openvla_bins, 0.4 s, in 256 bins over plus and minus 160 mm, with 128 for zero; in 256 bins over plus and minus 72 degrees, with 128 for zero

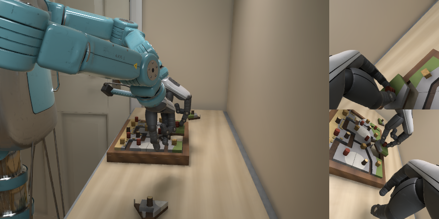R -9 81 820, 1 96 26, 52 -23 82, 11, tips 15 28 125, 15 66 125, 7 44 74. L 38 37 1015, -2 97 25, -99 -4 11, 2, tips 15 -35 125, 16 -59 126, 6 -44 70. Base. Camera 377, 2 -97 -24

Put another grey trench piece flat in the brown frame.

119 147 53 127 124 129 30 128 128 128 128 128 128 128 128 128 128 133 128 128 128 128 0 128 128 128 128 128 128 128 128 128 128 128 128
